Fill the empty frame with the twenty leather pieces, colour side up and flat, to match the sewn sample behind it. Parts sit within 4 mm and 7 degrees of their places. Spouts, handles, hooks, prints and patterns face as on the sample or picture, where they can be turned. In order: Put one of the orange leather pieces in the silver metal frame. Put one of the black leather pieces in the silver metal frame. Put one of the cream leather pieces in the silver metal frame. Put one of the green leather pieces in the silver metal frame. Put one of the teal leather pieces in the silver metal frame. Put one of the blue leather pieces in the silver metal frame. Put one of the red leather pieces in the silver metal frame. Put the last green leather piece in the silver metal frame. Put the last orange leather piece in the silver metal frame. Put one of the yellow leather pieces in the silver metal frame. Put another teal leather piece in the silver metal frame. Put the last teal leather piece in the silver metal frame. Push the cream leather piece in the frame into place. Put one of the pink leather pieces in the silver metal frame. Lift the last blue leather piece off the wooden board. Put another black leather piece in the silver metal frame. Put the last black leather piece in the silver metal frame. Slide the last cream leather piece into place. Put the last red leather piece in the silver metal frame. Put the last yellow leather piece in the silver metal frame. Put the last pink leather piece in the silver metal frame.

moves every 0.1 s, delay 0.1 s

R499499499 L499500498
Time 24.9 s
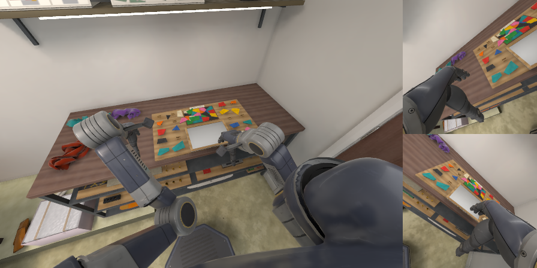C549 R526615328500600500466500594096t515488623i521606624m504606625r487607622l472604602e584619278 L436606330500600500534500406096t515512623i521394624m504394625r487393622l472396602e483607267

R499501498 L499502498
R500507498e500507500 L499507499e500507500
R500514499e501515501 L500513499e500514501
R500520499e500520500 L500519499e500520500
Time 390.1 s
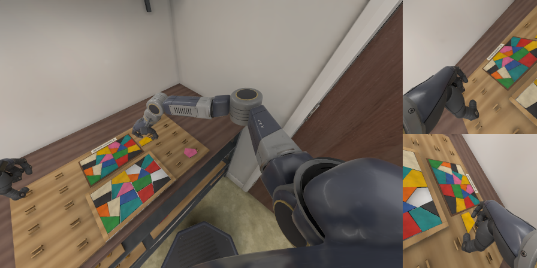C549 R434627354503600501403503523029t515516610i516577610m506544574r490540565l478539559e533563334 L368601289501600500552500415031t516485608i516421608m506457574r490460566l478461559e385541187

R486514512498529503500t500503498i500497498m500500499r500500499l500501499e475498494
R492513508499522502500t500494498i499507500m500500502r500500502l500500501
R497510503499516502500t500496498l500500501
R500505501
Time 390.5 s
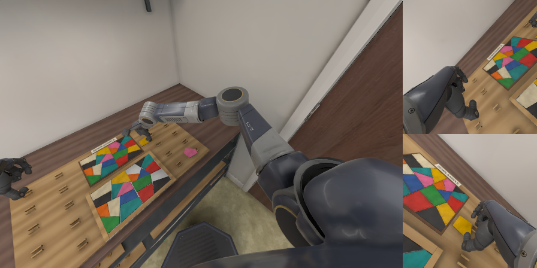C549 R427634359498600497423500564028t516517609i516576608m506543574r490540565l478539559e523562332 L368601289501600500552500415031t516485608i516421608m506457574r490460566l478461559e385541187

R501501499500502500500
hold
hold
hold
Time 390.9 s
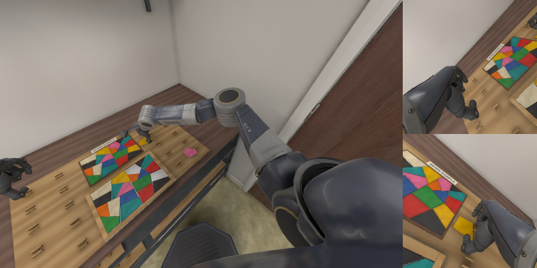C549 R426635359498600497426500567032t516515608i516579609m506544574r490540566l479539559e523562332 L368601289501600500552500415031t516485608i516421608m506457574r490460566l478461559e385541187

hold
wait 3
R501504500
R502510500
R502512499500500501500
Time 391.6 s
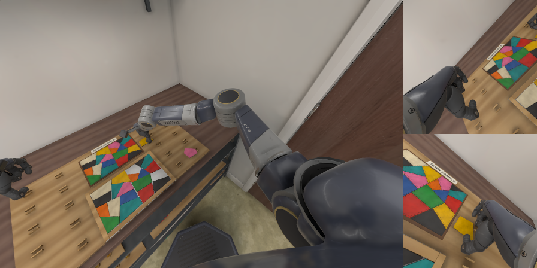C549 R426637360498600497426500567032t516515608i516579609m506544574r490540566l479539559e523563332 L368601289501600500552500415031t516485608i516421608m506457574r490460566l478461559e385541187

R502511500
R502508500
R501504499
hold
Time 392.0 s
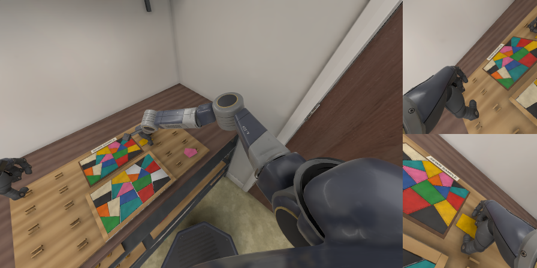C549 R426640360497600497426500567032t515515608i516579609m506544574r490540566l479539559e522566331 L368601289501600500552500415031t516485608i516421608m506457574r490460566l478461559e385541187

R501500499
Rt501503499i501496499
Rt501505499i501495499
hold
Rt501505500i501495500
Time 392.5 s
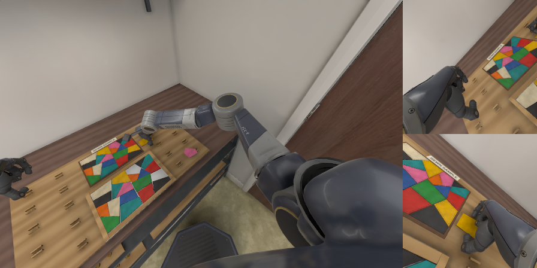C549 R426641360497600497426500567026t516518607i516575608m506544574r490540566l479539559e522566331 L368601289501600500552500415031t516485608i516421608m506457574r490460566l478461559e385541187

Rt500500499i500499500m500500499r500500499
Rt500501500i500497500m499500500r500499500
Rt500499499i500499499m500500499
Rm500500499r500500499l500500499
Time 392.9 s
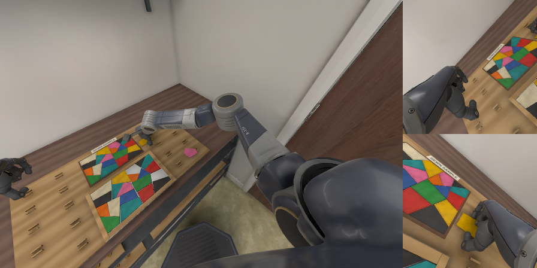C549 R426641360497600497426500567024t516520607i517573608m506544574r490540566l479539559e522566331 L368601289501600500552500415031t516485608i516421608m506457574r490460566l478461559e385541187

Ri500499500m500500498r500501498
Ri500499500l500500498
Rm500500499
R501500499r500500499
